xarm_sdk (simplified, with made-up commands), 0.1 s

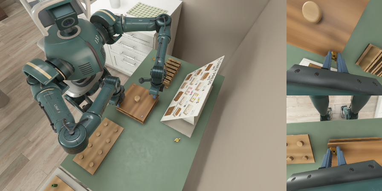R 274 -53 912, 0 0 -100, -18 98 0, 16. L 435 106 911, 0 0 -100, -16 99 0, 17. Base. Camera 616 -337 1680, -27 45 -85, 86 50 -1
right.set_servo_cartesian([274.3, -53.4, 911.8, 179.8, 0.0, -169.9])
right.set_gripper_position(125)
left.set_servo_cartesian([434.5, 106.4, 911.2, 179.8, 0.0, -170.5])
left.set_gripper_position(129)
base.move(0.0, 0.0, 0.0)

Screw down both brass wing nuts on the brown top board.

right.set_servo_cartesian([274.2, -53.4, 912.0, 179.8, 0.0, -198.0])
right.set_gripper_position(83)
left.set_servo_cartesian([434.5, 106.4, 911.5, 180.0, -0.4, -198.5])
left.set_gripper_position(84)
